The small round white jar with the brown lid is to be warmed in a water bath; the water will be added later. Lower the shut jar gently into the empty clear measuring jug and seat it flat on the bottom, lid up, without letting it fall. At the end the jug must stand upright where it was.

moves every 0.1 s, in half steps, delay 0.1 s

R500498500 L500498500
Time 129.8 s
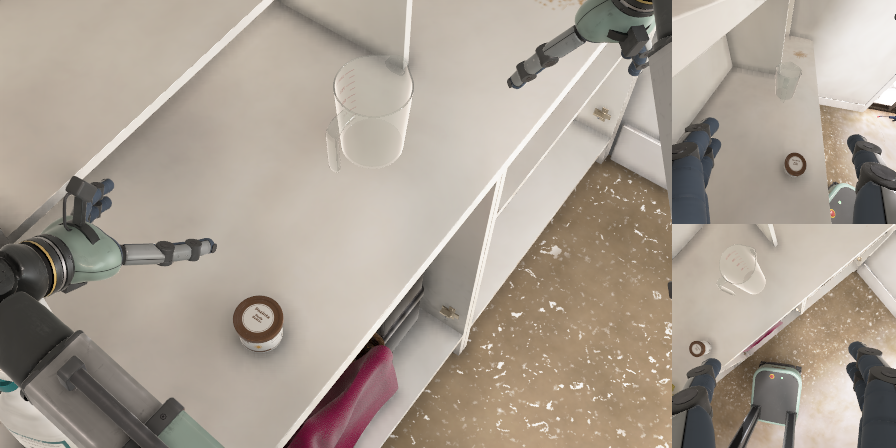C558 R562712432483597519595511528126t500425646i512574647m488574647e574664398 L439728392549557566584490446126t500575645i512426647m488426647e428699336

R498506504501498502500 L503502500498500501500
R494516508505496503500t500501500i500499500m500499500 L507510499498500504500
R486536517512492508500 L514522498494500508500
R475556526519488513500 L519536497490500513500t500499500i500501500m500501500
R467574535527484517500 L524548498486500517500t500497501i500503501m500503501
R459586542532482520500 L528558500484500518500t500494502i500505502m500505502
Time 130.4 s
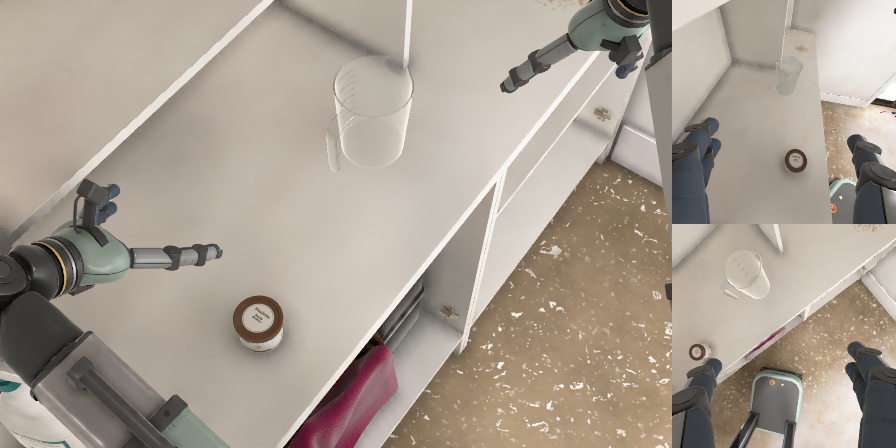C558 R558719435477594525593514534126t500426646i512573647m488573647e575674397 L441733392546562564584493447126t500574646i512427647m488427647e432701337

R456592544535482523500 L531562500483500520500t500497501i500502501m500502501
R453596544536482525500t500501500i500499500m500499500 L533566502482502523500t500492503i500507502m500507502
R452598545536482525500t500503501i500498501m500498501 L531566503481502524500t500498499i500502499m500502499
R450598547538482523500t500501500i500499500m500499500 L532566504481502524500
R447598546538482523500t500502501i500498501m500498501 L532568504481502524500t500501497i500500498m500500498
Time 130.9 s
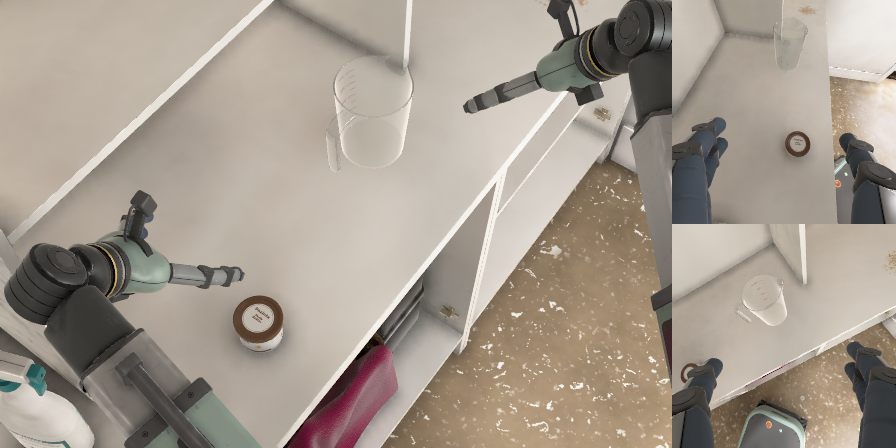C558 R548739445458580542584518550126t500428646i512571647m488571647e576698395 L447747392536576555584499446117t500567647i512433648m488433648e443706341

R446598545538482523500t500505502i500496501m500496501 L532570504481502524500t500499499i500503499m500503499
R443600545538484523500t500501500i500499500m500499500 L533570502481502524500t500497499
R442602546539484522500t500504501i500498501m500498501 L533570502481502524500t500495500i500505500m500505500
R440602547538486521500t500499499i500501499m500501499 L534572500481502524500i500504500m500504500
R440602547538488521500t500503500i500498500m500498500 L536572496481502524500t500497500i500504500m500504500
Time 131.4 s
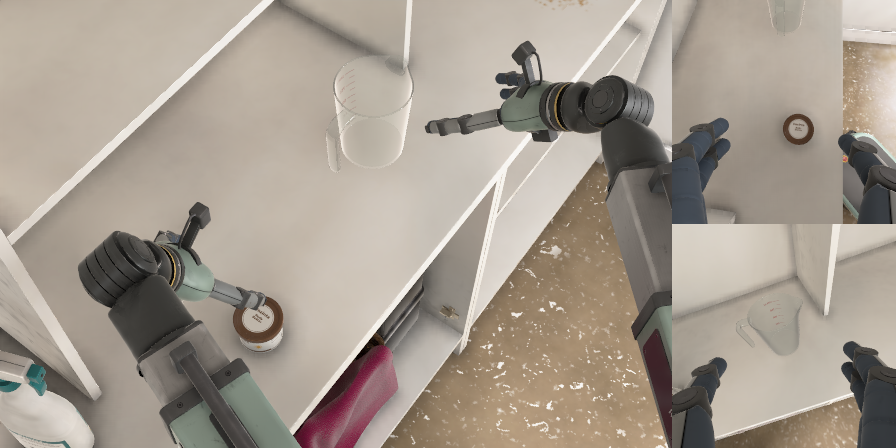C558 R535760455440558555574515566120t500432647i512569648m488569648e574727398 L454763392522588542583506445109t500564646i512437647m488437647e455713346

R441598544535490517500t500499499i500501499m500501499 L536570493482502525500t500498500i500504500m500504500
R445594540534492516500t500497499i500502499m500502499 L535564489485502526500t500498500i500504500m500504500
R454578533526496512500t500496499i500503499m500503499 L531552487488502520500t500497500i500504500m500504500
R469558526519498507500t500497499 L524538488492502515500
R482534515512500505500 L515522493t500489501i500508501m500508501
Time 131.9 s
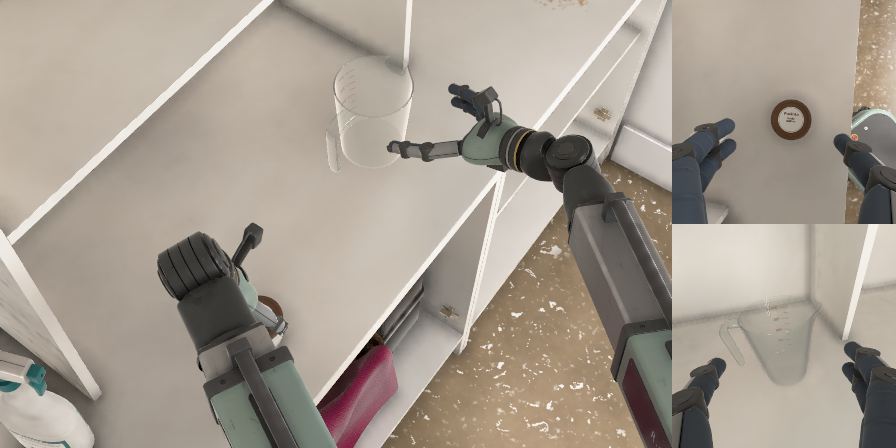C558 R523779464430536562568507573124t500429646i512570647m488570647e569753403 L460777390507595531581513443099t500560646i512443647m488443647e468720349

L507510496498500504500t500498500i500502500m500502500
R496504501 Lt500492500i500507500m500507500
Lt500503499i500497499m500497499
hold
hold
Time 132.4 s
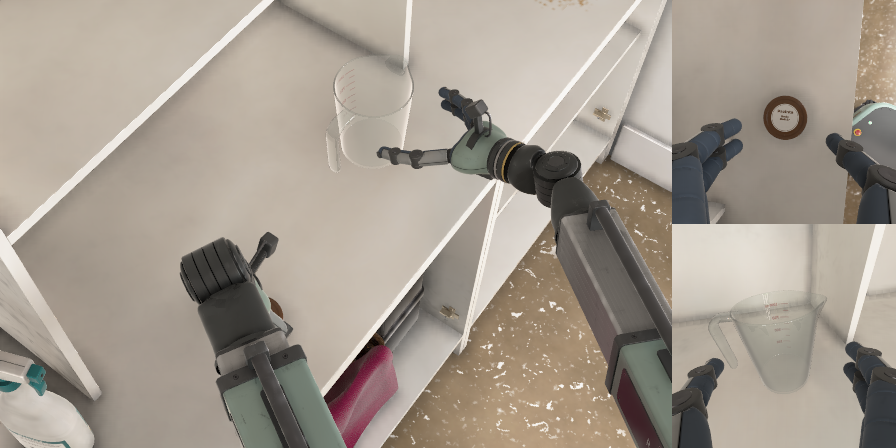C558 R521782466430532563568505573125t500428646i512570647m488570647e568756403 L462779390504595530580515442089t500554646i512448647m488448647e469721348

hold
Li500499500m500499500
R500496500
hold
hold
hold
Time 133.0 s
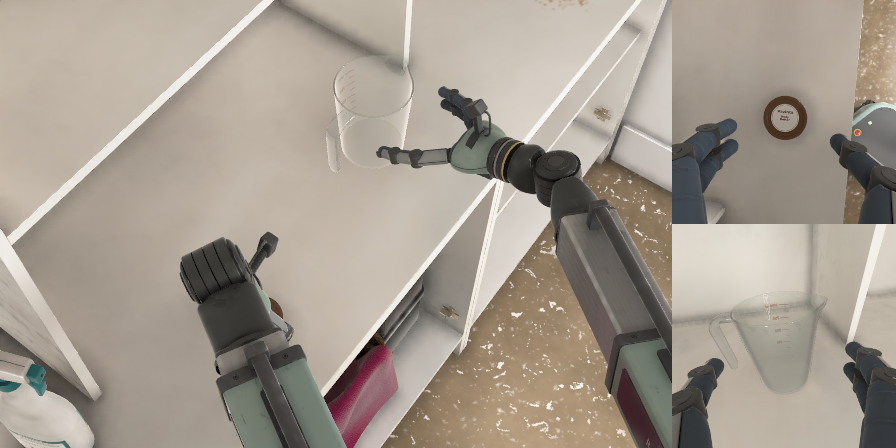C558 R521782466430532563568505573125t500428646i512570647m488570647e568756403 L462779390504595530580515442095t500557645i512444646m488444646e469721348

R495504504503498500500t500501500i500499500m500499500 L503504503497500500500t500499500i500501500m500501500
R489514506506500501500 L502514506494500499500
R479528515510500502500 L503528513489500496500t500495501i500504501m500504501
R471538519512500505500 L503542519485498494500t500497500i500503500m500503500
R466542525514500507500 L501550523482498494500t500495500i500504500m500504500
R463538528512500505500 L502550524482498494500t500498500i500503500m500503500
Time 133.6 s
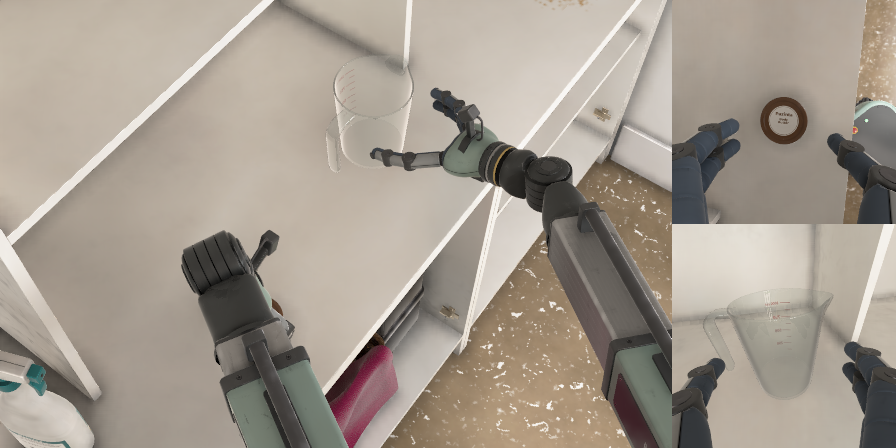C558 R517787468429527565568502574123t500429646i512569647m488569647e565764406 L462785392506597524581509442088t500553646i512448647m488448647e468726356

R462530532508500504500 L503544519485498494500t500498500i500503500m500503500
R460522533 L503538513489498496500t500492500i500508500m500508500
R461516535503500500500 L504530507493500498500t500499500i500502500m500502500
R463512534 L502522506496500498500t500495500i500505500m500505500
R469508528 L503516503497500500500t500503500i500497500m500497500
